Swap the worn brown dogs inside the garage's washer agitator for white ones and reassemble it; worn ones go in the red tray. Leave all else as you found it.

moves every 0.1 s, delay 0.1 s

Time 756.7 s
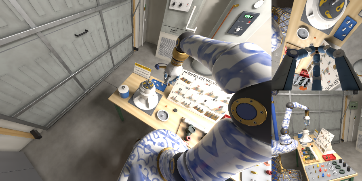C556 R557611339499600500557500582010t500487646i511506647m488506646e554533259

R556504481500497499500
R556505480500497499500
R555507481499496499500
R555509481499496499500
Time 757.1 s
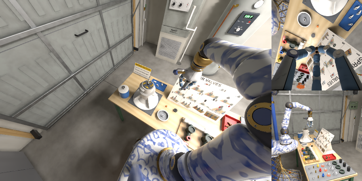C556 R580613331500600500553500585010t500487646i511506647m488506646e558532256

R555511480500497500500
R554512479500497500500m505496497
R553515479500497499500
R552517479500497499500
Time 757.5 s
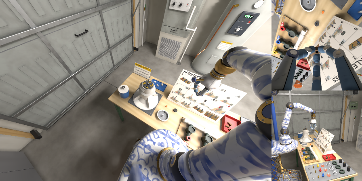C556 R603619323499600500549500587010t500487646i511506647m488506646e563533256

R551519479500497499500
R551520479500497499500i494495497
R550523479500496499500
R549524479500496500500
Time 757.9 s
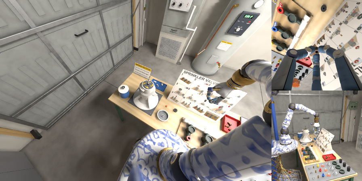C556 R624627314500600500545500589010t500487646i511506647m488506646e572536259

R548526480500497500500
R548527481500497499500
R549527482500497499500
R549526484500497499500
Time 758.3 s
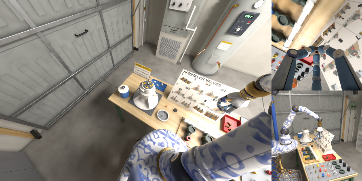C556 R644638306499600500540500592010t500487646i511506647m488506646e585543262

R550526486500497499500
R551525487500497499500
R552523489500497499500
R553522490500497499500
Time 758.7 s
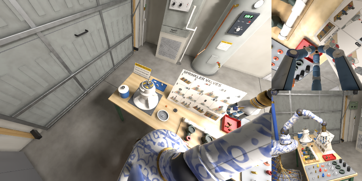C556 R665648301499600500536501593010t500487646i511506647m488506646e601554265

R554523492500497499500
R553525494501497499500
R549530495501497499500
R542535496501497499500
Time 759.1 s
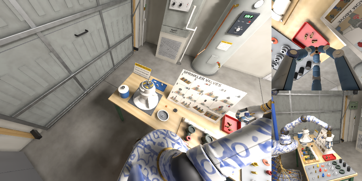C556 R687659298499600500532500595009t500487646i511506647m488506646e617574266

R530537499500497499500
R516533501
R506520501500499498500
hold
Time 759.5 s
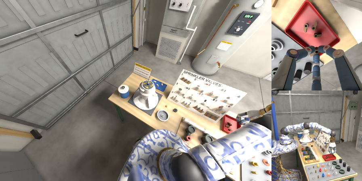C556 R695672297499600500529501596009t500487646i511506647m488506646e623588266

R500500501
hold
hold
hold
R500508500
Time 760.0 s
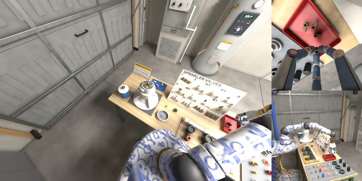C556 R696672298500600500528500596009t500487646i511506647m488506646e623589267

R500518500
R500525500
R499525500
R499521500
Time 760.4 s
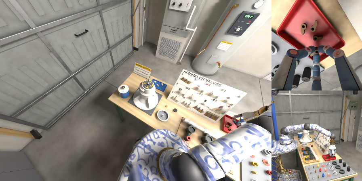C556 R695681298500600500529500596009t500487646i511506647m488506646e625593267

R500516500t500503499i496496498m504498498
R500508500t500501499i499499499m501499499
R500503500t500499500i501500500m499500500
Rt500499500i501501500m499501500
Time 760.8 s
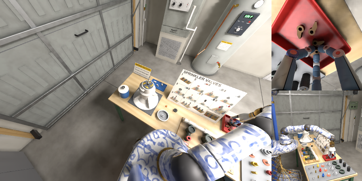C556 R695685298500600500528500596011t500486646i512506647m487506646e625596267

Rt500498500i502501500m498501500
Rt500498500i502502500m498501500
Rt500497500m498501500
Rt500499500i503502500m499501500
Rt500499500
Rm500501500
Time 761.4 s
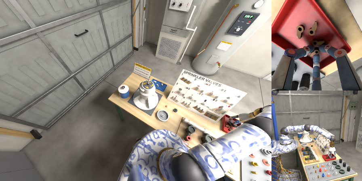C556 R695685298500600500528500596017t500483647i514508647m485508646e625596267

Ri500501499
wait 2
R500488500
R500475500
R498464499
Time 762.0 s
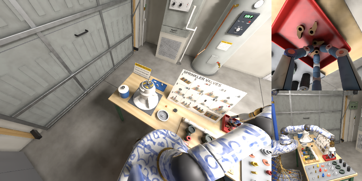C556 R695682298501600500529500596018t500483647i515509646m485508646e624593267

R495459499
R486454499
R475452500
R466454504
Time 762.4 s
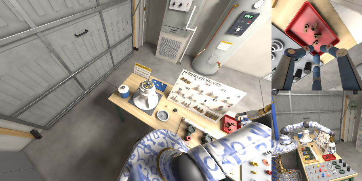C556 R691665297501600500529500596018t500483647i515509646m485508646e618577266

R462458509500500501500
R459463516
R457467522
R455471528
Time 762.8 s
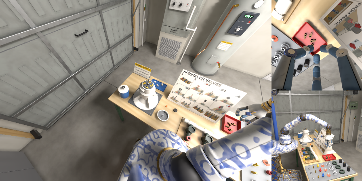C556 R678650301501600500529499596018t500483647i515509646m485508646e609562265

R456475531
R458476533
R458477534
R459477535
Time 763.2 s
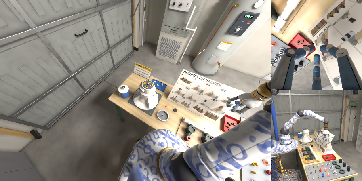C556 R658638314501600500529500596018t500483647i515509646m485508646e594551269

R459477535
R460476536
R460477535
R460476535
